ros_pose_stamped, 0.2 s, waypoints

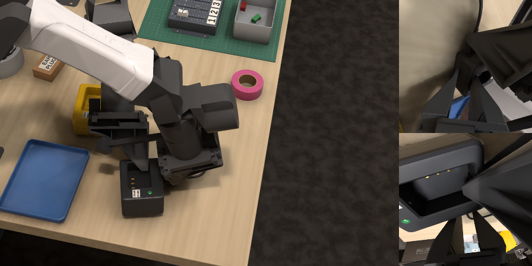R 403 -203 21, 23 19 -95, -33 94 11, 19. L 349 -198 33, 18 -70 -69, 24 -65 72, 24. Camera 516 -834 923, -8 63 -77, 98 19 6
right_pose: {position: {x: 0.4032, y: -0.2030, z: 0.0211}, orientation: {x: -0.157, y: 0.976, z: 0.078, w: 0.131}}
right_gripper: {position: 0.0187}
left_pose: {position: {x: 0.3492, y: -0.1980, z: 0.0330}, orientation: {x: 0.908, y: 0.148, z: 0.035, w: 0.389}}
left_gripper: {position: 0.0240}

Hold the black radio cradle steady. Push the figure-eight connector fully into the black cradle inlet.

right_pose: {position: {x: 0.4026, y: -0.2022, z: 0.0196}, orientation: {x: -0.157, y: 0.976, z: 0.078, w: 0.131}}
right_gripper: {position: 0.0094}
left_pose: {position: {x: 0.3490, y: -0.1985, z: 0.0307}, orientation: {x: 0.907, y: 0.151, z: 0.040, w: 0.391}}
left_gripper: {position: 0.0286}
